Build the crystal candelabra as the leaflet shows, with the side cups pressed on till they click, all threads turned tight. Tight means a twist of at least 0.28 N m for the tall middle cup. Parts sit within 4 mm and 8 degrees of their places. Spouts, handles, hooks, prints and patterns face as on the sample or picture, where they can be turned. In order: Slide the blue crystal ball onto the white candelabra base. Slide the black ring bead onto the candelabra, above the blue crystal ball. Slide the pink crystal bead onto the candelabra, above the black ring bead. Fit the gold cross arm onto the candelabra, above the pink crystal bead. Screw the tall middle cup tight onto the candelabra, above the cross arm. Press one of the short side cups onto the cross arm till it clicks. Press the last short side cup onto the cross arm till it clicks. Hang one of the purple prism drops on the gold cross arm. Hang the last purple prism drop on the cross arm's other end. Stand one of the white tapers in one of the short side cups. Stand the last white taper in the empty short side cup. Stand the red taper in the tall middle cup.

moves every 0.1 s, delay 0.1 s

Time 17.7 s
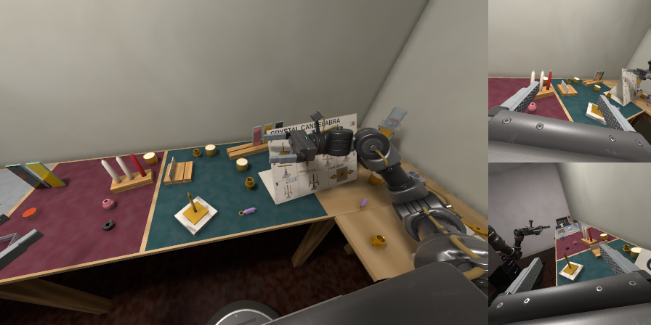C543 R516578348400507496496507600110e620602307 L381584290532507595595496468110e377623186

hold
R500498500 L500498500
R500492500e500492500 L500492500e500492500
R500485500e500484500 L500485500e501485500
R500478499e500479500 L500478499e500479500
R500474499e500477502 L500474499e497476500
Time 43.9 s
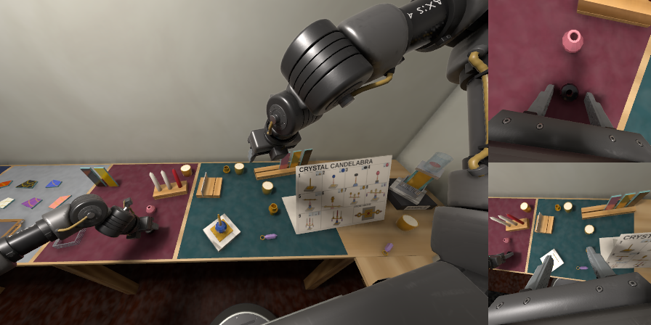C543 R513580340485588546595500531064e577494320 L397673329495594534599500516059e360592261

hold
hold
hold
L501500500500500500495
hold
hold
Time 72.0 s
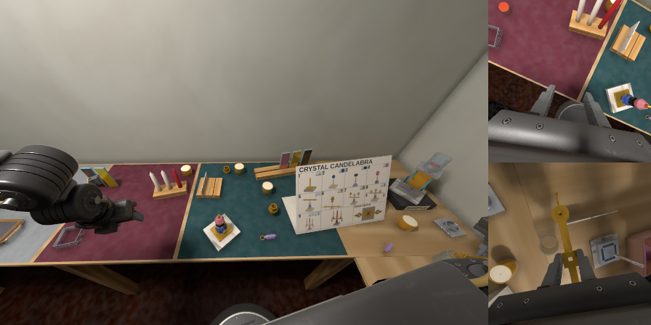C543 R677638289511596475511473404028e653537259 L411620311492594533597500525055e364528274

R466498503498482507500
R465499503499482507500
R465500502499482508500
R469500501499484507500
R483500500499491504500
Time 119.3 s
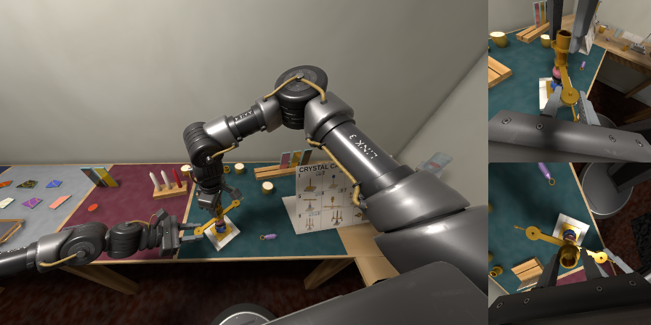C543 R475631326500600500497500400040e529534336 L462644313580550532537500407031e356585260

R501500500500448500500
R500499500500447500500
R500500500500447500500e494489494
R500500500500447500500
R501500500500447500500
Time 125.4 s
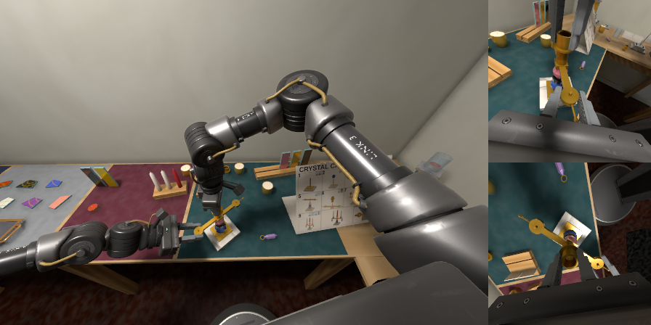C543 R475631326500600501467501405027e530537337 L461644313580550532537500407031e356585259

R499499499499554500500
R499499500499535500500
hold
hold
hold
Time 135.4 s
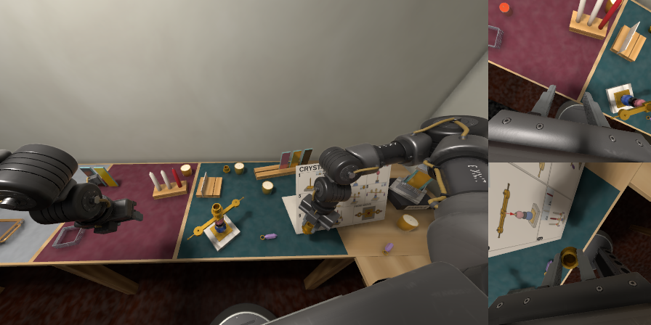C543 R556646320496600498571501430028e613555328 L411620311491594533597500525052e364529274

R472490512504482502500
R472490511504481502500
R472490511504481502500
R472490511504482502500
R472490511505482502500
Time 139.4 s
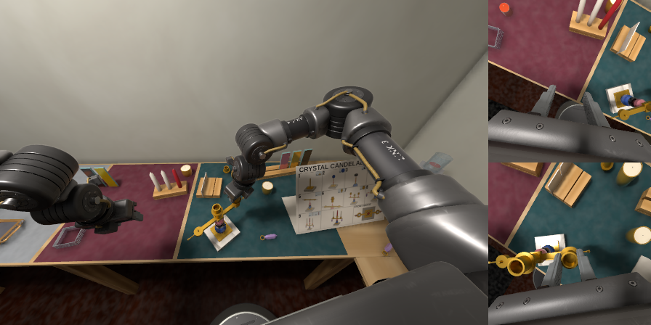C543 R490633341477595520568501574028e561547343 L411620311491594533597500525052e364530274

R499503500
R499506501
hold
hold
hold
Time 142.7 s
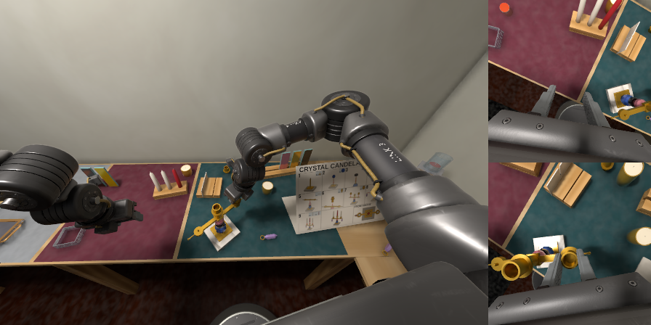C543 R490635341477595521568500573028e561549343 L411620311491594533597500525052e364529274

hold
R500500499499500499516
hold
hold
R500501500
hold
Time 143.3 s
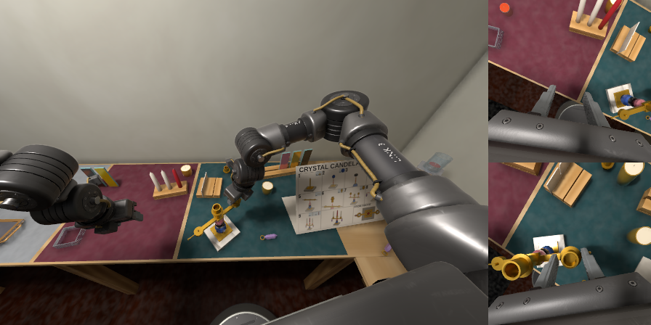C543 R490636341478595521568500573044e560549344 L411620311491594533597500525052e364529274

hold
hold
hold
R501487500 L514502501498495497495
R503474501e506478498 L529505502496489494500e523495524
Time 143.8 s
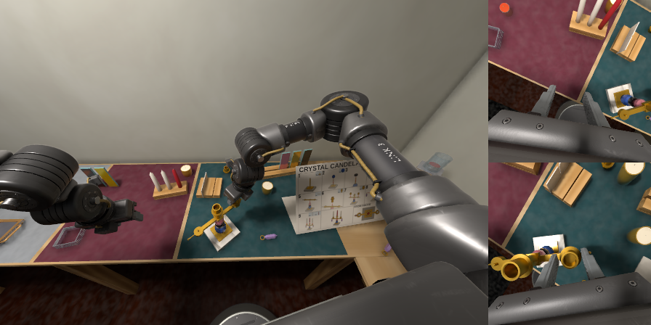C543 R490634341478595520568500573044e561548344 L413621311492594532596499527052e366529276

R515468508500504500500e516473497 L541508501495485493500e534495533
R528469514500508500500e529475496 L547510499495484492495
R535468518500510501500e535475493 L551512496494484492500
R538468519500510500500e538475491 L551514494494484492500
R538468519500510500500e536470487 L551515493494484491500
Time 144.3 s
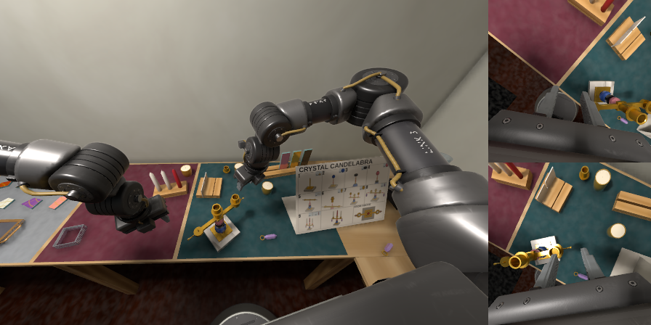C543 R504617349480595523577500564044e575534340 L437627310498598521583490554042e385530293

R537468519500510500500e535469484 L551516493494485490500
R537468519500511500500e533474483 L551517494495485490500
R536470519500511499500e529473482 L552517495495484490497
R531476516499508499500e522479485 L551517496494484491500
R523481512500506500500e517488489 L550517497494485490500
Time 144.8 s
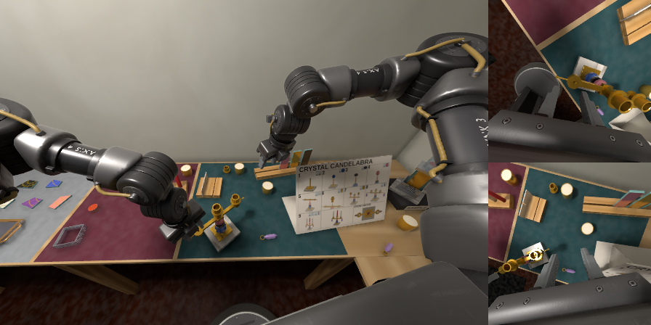C543 R524600359485595526588501548044e591520332 L467637307511599510559485579039e403540305

R512490506 L548517499494485490500
L547517501494485490500
L546517503494485490500
L546517506495485490500
L544517508494485490500
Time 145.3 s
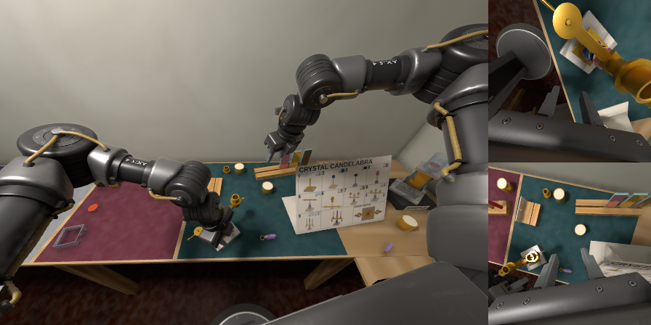C543 R526598360485595527589500546044e594519330 L491645308525597506535486593039e416556309

L543516509494485490500e518527502
L542516512494485490500
L541517515494485490500
L540518517494485489500
L537517518495485490500
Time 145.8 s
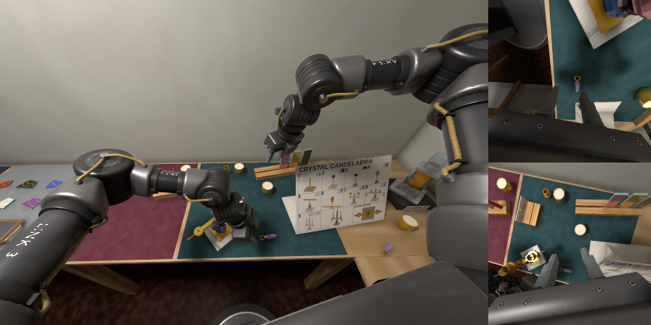C543 R526598360485595527589500546044e594519330 L513654315541591503505494600039e426572309

L532515517495487491500
L526512514496490493500
L514507508
hold
hold
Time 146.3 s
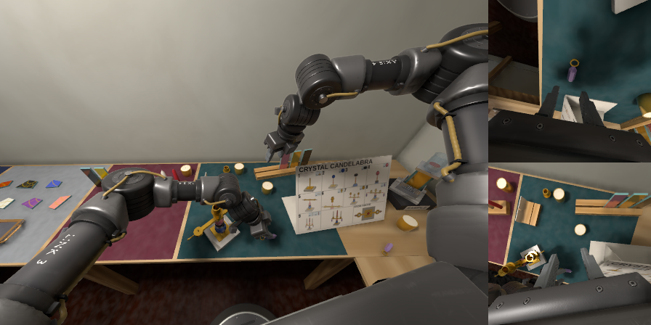C543 R526598360485595527589500546044e594519330 L524659321549587505491500600039e432581308

hold
hold
L503511500500498499500e502507498
L506523499500496499500e508514496
L508528499500497500500e510519494
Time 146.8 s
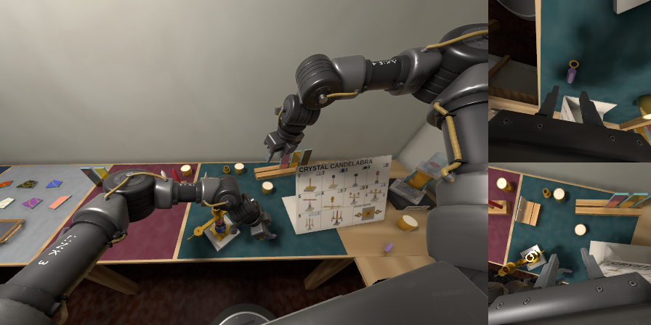C543 R526598360485595527589500546044e594519330 L526664321550586506488500599039e433584307

L507526501e511518494
L506522500e510514495
L504517500
L502509500
hold
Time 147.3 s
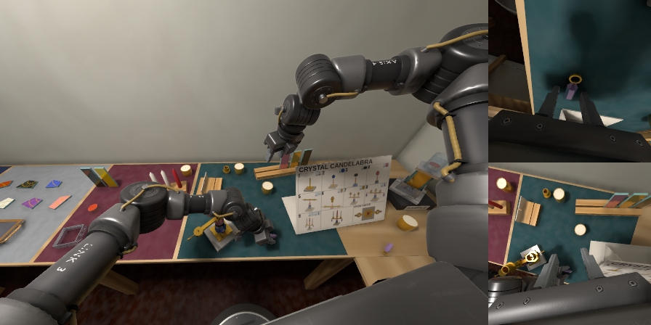C543 R526598360485595527589500546044e594519330 L528674321550587507487500599039e437591304

L500500500
hold
L499500500500500500496
hold
L500500500500500500496
hold
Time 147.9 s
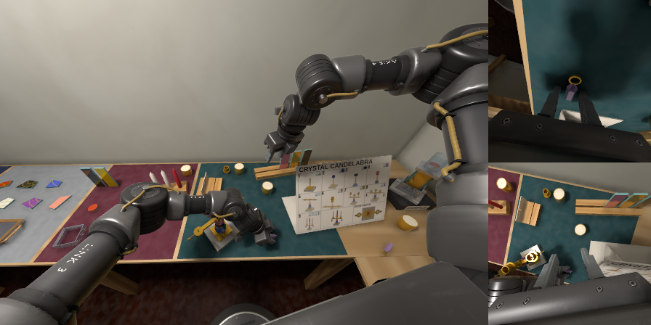C543 R526598360485595527589500546044e594519330 L528674321550587507487500599031e437591304

L500500499500500500496
hold
L500499500500500500496
hold
L500500500500500500496
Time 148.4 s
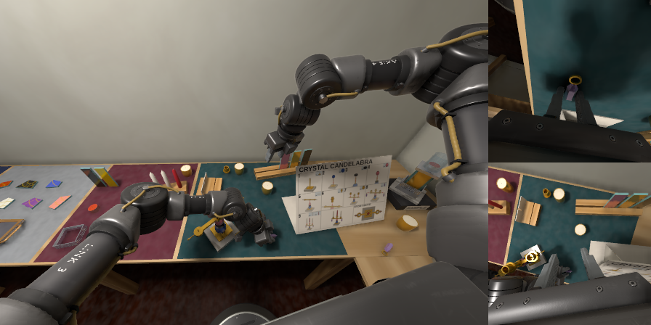C543 R526598360485595527589500546044e594519330 L528674321550587507487500599019e437591304

hold
L500500500500500500496
hold
hold
hold
L500487500500500500496
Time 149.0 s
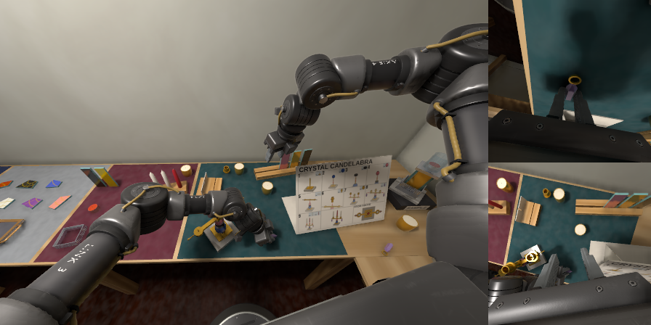C543 R526598360485595527589500546044e594519330 L528674321550587507487500599018e438591304

L500473500
L500463500
L500458499
L499452499e494468509
L500449500e496463509
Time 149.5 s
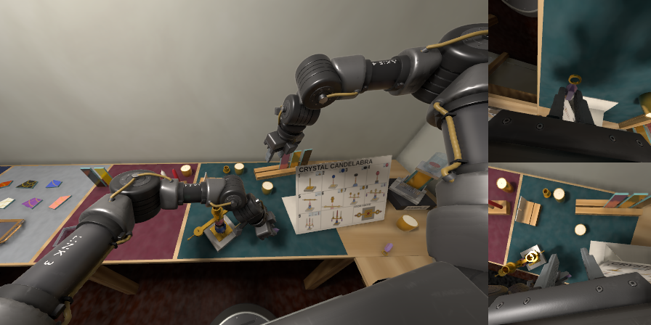C543 R526598360485595527589500546044e594519330 L528655321550587507487500599018e434579308

L500456500e499467507
L501466499
L500481500
L500494500
hold
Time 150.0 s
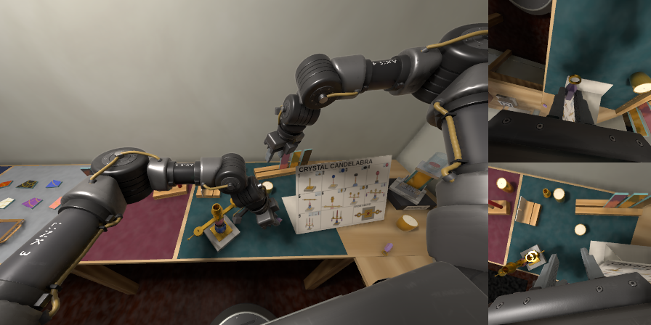C543 R526598360485595527589500546044e594519330 L528640321549587507487500599018e434568310

hold
R500498500 L500498500
R500492500e499491500 L500492500e500493500
R500484499e499483500 L500484500e500484500
R499477499e499478500 L500478499e500478500
R500473499e499476499 L500473499e500475500
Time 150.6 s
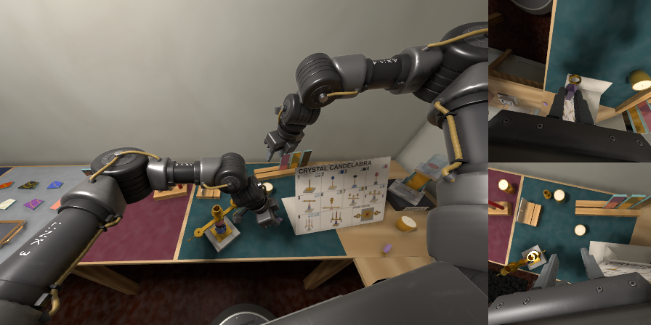C543 R526598360485595527589500546044e594518330 L528639321550587507487500599018e434568310

R500474500e499476499 L500474499e500476500
R500477500e499478500 L500477500e500478500
R500479500e499479500 L500479500e500479500
R500479500e499479500 L500479500e500479500
R500480500e499480500 L500480499e500480500
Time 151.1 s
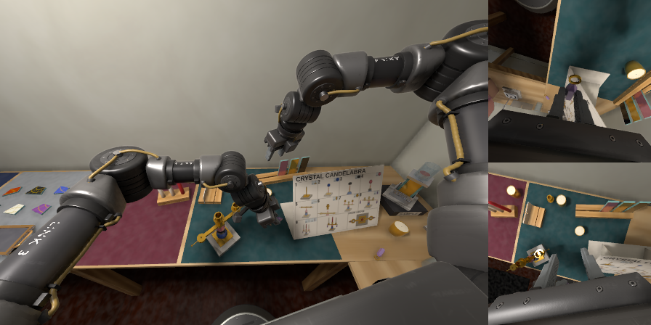C543 R526597360485595527589500546044e594518329 L528638321549587507487500599018e434567310

R500482500e499481501 L500483499e500482500
R500489499e499486502 L500489500e500486499
R500496499
R500500500
hold
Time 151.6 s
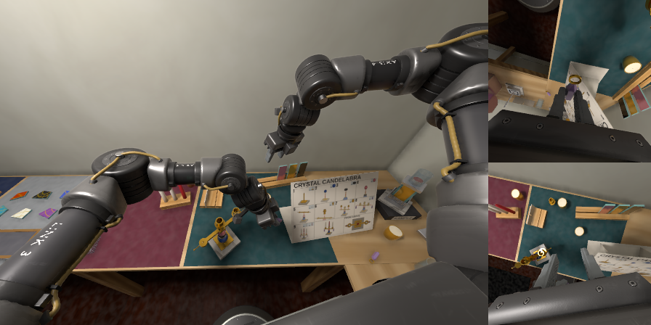C543 R526599360485595527589500546044e594519330 L528641321550587506487500599018e434568311

hold
hold
L499499499 B500500503
B500500513
B500500530
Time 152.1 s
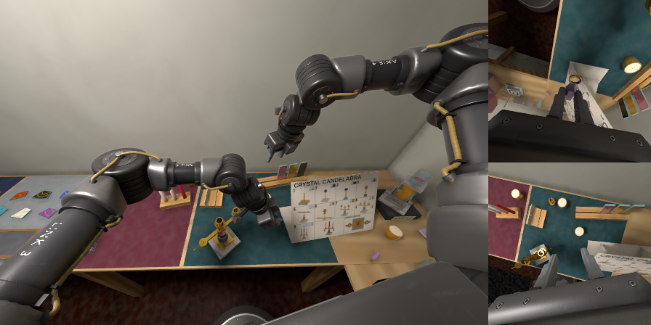C543 R526598360485595527589500546044e593519331 L528640321549587507487500599018e433568310

R497500500 B500500547
L496499501 B500500559
R495499500 L496499500500499499500 B500500565
B500500567
B500500562
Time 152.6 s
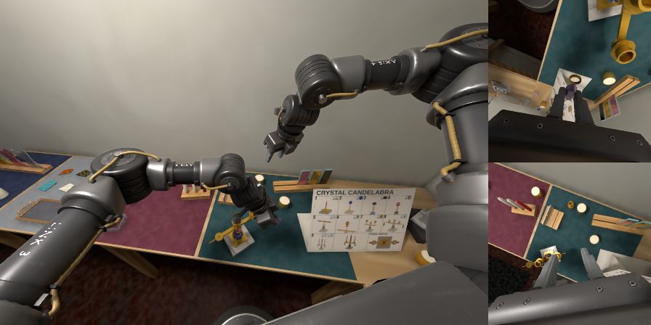C543 R526598360485595527589500546044e594519330 L528640321550586507486500599018e434568310

B500500553
B501500540
R502500500 B501500524
R502500500 B503500507
R503500500 L502500500 B512500492
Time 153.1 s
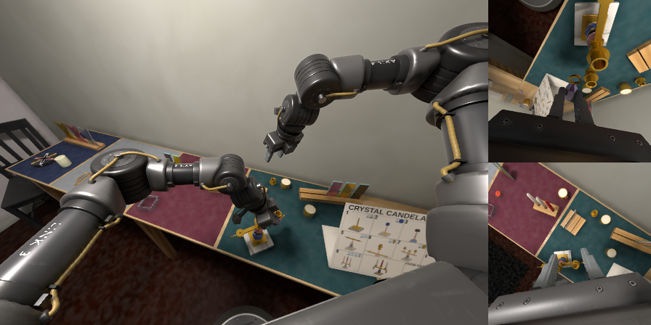C543 R526598360486595527589500546044e594519330 L528640321550586507486500599018e434568311

L503500500500501501500 B527499479
B541499471
R501504507499501500500 B550499467
B552499465
B548499466
